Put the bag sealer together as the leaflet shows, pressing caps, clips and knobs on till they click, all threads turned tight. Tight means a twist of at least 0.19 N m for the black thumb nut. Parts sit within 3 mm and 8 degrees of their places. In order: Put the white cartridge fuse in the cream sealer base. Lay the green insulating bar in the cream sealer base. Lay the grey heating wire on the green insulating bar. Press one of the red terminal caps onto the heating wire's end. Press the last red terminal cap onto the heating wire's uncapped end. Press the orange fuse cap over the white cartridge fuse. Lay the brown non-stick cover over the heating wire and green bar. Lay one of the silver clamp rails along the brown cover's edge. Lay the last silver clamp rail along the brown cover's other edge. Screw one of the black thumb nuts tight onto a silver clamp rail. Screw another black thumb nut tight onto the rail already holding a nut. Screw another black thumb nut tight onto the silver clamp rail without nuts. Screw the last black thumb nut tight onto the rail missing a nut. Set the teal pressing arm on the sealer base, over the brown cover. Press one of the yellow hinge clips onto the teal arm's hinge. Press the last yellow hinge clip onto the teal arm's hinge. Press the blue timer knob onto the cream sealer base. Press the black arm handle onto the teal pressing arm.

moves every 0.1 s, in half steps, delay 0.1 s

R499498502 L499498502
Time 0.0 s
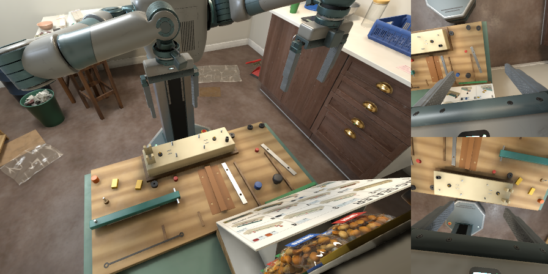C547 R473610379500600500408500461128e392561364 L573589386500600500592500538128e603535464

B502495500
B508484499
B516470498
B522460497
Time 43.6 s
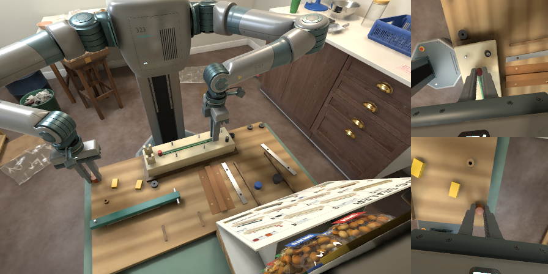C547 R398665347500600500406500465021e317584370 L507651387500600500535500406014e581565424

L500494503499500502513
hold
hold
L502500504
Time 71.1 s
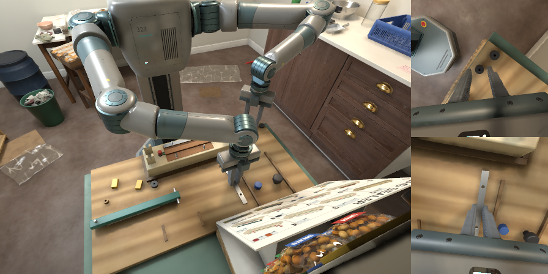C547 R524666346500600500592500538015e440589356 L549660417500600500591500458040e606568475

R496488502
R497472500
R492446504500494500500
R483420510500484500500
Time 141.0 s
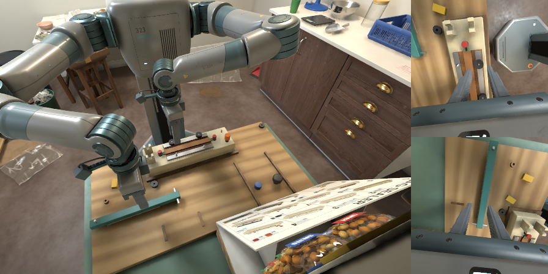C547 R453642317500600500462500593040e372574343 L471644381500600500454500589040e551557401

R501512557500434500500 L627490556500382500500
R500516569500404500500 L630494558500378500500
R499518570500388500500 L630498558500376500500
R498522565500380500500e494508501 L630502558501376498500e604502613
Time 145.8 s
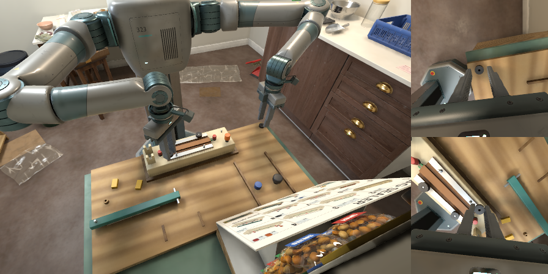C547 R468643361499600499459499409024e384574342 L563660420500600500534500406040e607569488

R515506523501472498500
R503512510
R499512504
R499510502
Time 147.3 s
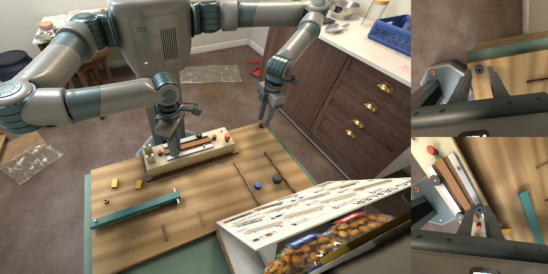C547 R472647365500600500475500403024e390576342 L563660419500600500534500406040e607569488

R497514500500546500500
R497506500500590500500 L497498500
R497500500500620500500
R497500500500630500500
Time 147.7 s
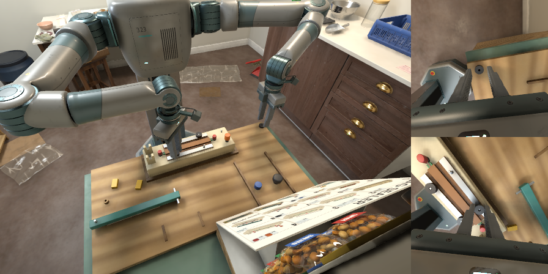C547 R472649365500600500453500412024e390578342 L563660419500600500534500406040e607569488

R497500500500634500500e500504500
R497500500500634500500
R497500500500634500500
R497500500500634500500
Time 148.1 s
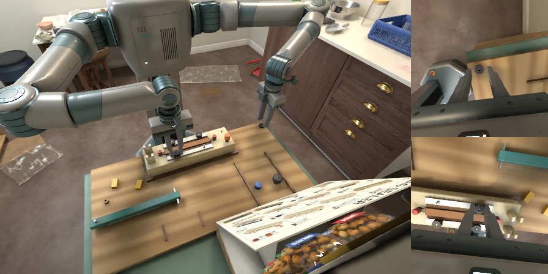C547 R472649365500600500403500474024e390578342 L563660419500600500534500406040e607569488

R497500500500634500500
R497500500500634500500
R497500500500634500500
R497500500500634500500e500506500
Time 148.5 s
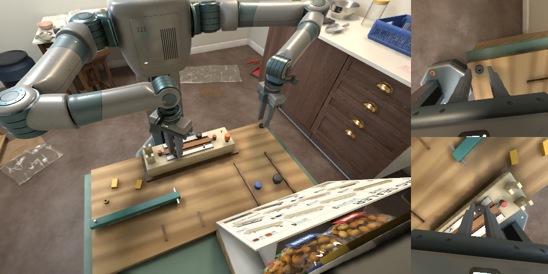C547 R471649365500600500416500554024e390580342 L563660419500600500534500406040e607569488

R497500500500634500500
R499500502500634500500
R499500502500634500500
R499500502500634500500
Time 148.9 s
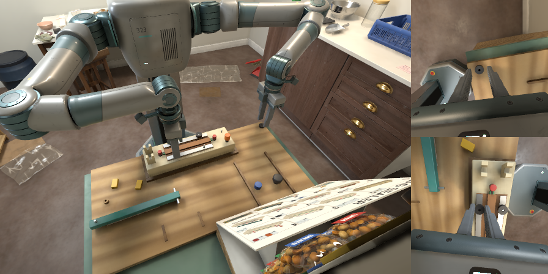C547 R471649365500600500483500599024e390581342 L563660420500600500534500406040e607569488

R499500502500634500500
R499500502500634500500e500504500
R497500500500634500500
R497500500498634499500
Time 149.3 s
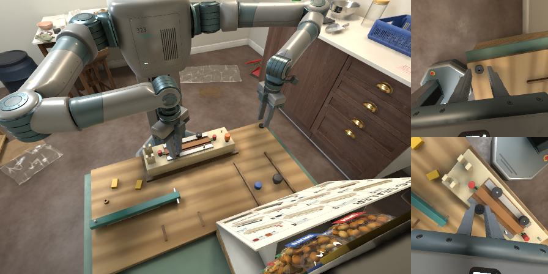C547 R471649365500600500562500579024e390583342 L563660419500600500534500406040e607569488

R497500500498634499500
R498500499500634500500
R498500499500634500500
R498500499500634500500
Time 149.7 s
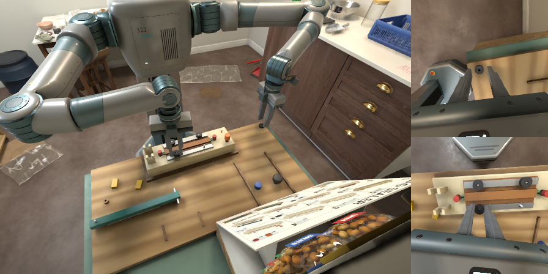C547 R472649365500600500600500507024e390585342 L563660419500600500534500406040e607569488

R498500499498630499500
R497500500498596499500
R497500500500552500500
hold
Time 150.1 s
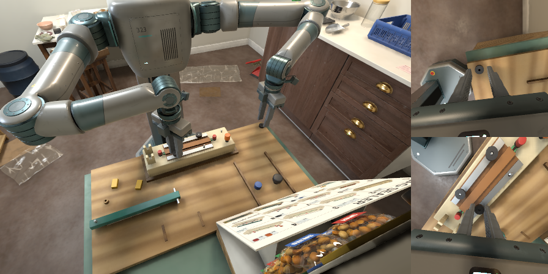C547 R472649365500600500577500436024e390587343 L563660420500600500534500406040e607569488

hold
hold
R497500500500452500511e503490500
R497500500500406500500
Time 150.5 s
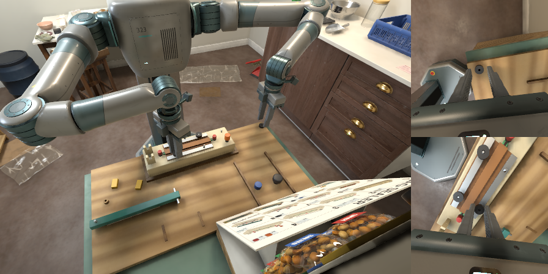C547 R472649365500600500571500430024e390587343 L563660419500600500534500406040e607569488

R497500500500374500500
R499498502500368500500
R499498502498368499500
R499498502500366500500
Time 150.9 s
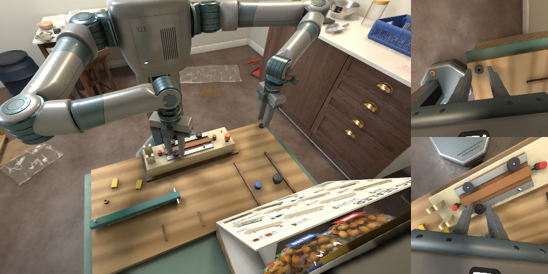C547 R472649365500600500599500488035e390585343 L563660419500600500534500406040e607569488

R497498500500366500500e497486498
R497498500500366500500
R497498500500366500500
R498498503500366500500
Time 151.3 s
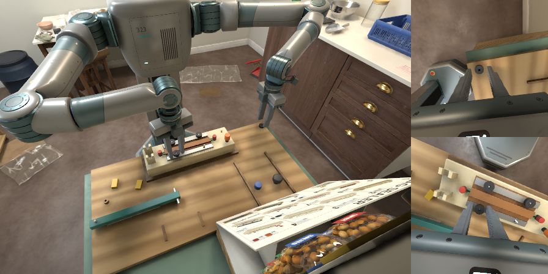C547 R472649365500600500576501565035e390583342 L563660419500600500534500406040e607569488

R497498500500366500500
R497498500500368500500
R497498500500368500500
R497498500500366500500e498488499
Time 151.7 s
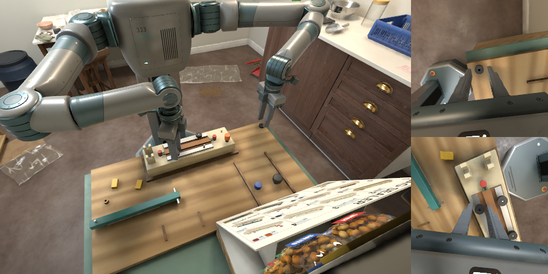C547 R472649365500600499503501600035e390582342 L563660419500600500534500406040e607569488

R497498500502366501500
R499498502502366501500
R499498502502368501500
R499500502500366500500
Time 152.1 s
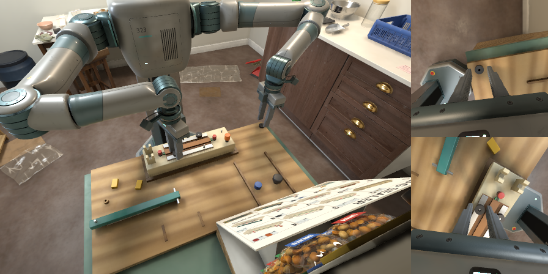C547 R472649365500600500428500569035e390580342 L563660419500600500534500406040e607569488

R497498500500366500500
R496498502500366500500e500492500
R496498502500368500500
R497498500500368500500
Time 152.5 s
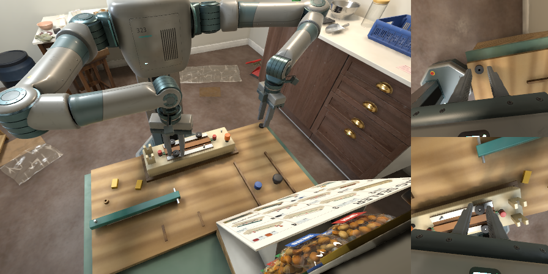C547 R472649365500600500400500493035e390579342 L563660419500600500534500406040e607569488

R497498500500366500500
R497498500500366500500
R499498502500370500500
R499498502500404500500e503492500
